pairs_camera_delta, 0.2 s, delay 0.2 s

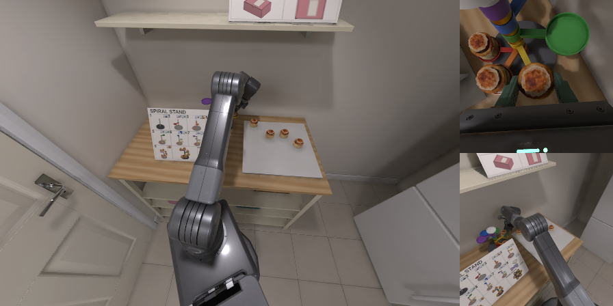R 26 -283 1028, -44 37 82, 48 -67 57, 54. Base. Head -24 50. Camera 1578, 0 -64 -77

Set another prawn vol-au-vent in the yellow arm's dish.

position x=+1 y=+1 z=+2 rotation rx=+0.1 ry=+0.0 rz=+0.0 grip=+15 | base forward=+0 left=+0 turn_left=+0.0 | head pan=-0.1 tilt=-0.1
